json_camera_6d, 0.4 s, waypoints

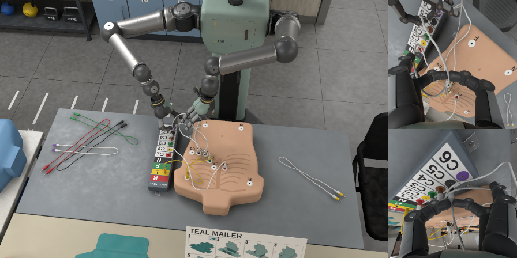R -101 -6 1854, 39 76 51, 66 -62 42, 1, tips 0 -11 129, 23 78 145, 0 8 131, -23 87 141. L 31 -39 1720, -14 58 80, 91 -25 34, 0, tips 0 2 126, 23 -78 145, 0 -13 127, -23 -77 145. Base. Camera 1571, -2 -59 -81
{"right": {"position": [-0.101, -0.006, 1.854], "rotation": [-0.640, -0.175, 0.748, 0.662, -0.620, 0.422], "gripper": 0.001, "thumb": [0.000, -0.011, 0.129], "index": [0.023, 0.078, 0.145], "middle": [0.000, 0.008, 0.131], "ring": [-0.023, 0.087, 0.141]}, "left": {"position": [0.031, -0.039, 1.720], "rotation": [-0.398, -0.773, 0.494, 0.907, -0.249, 0.341], "gripper": 0.000, "thumb": [0.000, 0.002, 0.126], "index": [0.023, -0.078, 0.145], "middle": [0.000, -0.013, 0.127], "ring": [-0.023, -0.077, 0.145]}, "base": [0.000, 0.000, 0.000]}

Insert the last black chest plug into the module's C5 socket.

{"right": {"position": [-0.102, -0.003, 1.858], "rotation": [-0.640, -0.177, 0.748, 0.662, -0.621, 0.419], "gripper": 0.000, "thumb": [0.000, 0.012, 0.110], "index": [0.023, 0.079, 0.144], "middle": [0.000, -0.026, 0.097], "ring": [-0.023, 0.089, 0.140]}, "left": {"position": [0.031, -0.039, 1.719], "rotation": [-0.398, -0.773, 0.494, 0.907, -0.250, 0.341], "gripper": 0.000, "thumb": [0.000, -0.006, 0.121], "index": [0.023, -0.078, 0.145], "middle": [0.000, 0.001, 0.120], "ring": [-0.023, -0.078, 0.145]}, "base": [0.000, 0.000, 0.000]}
